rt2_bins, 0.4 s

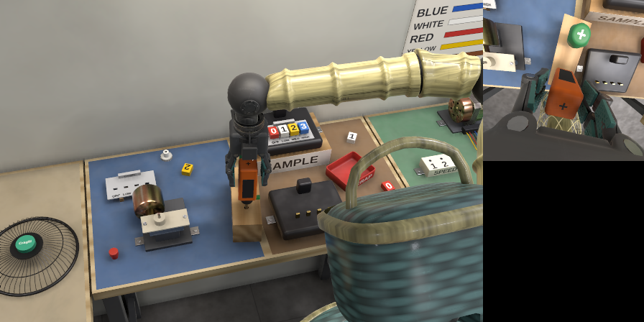R 659 -21 1042, 0 -1 -100, -26 -97 1, 60. Camera -137 248 1950, 66 -21 -72, -29 -96 1

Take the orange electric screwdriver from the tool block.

0 128 128 128 128 128 128 183
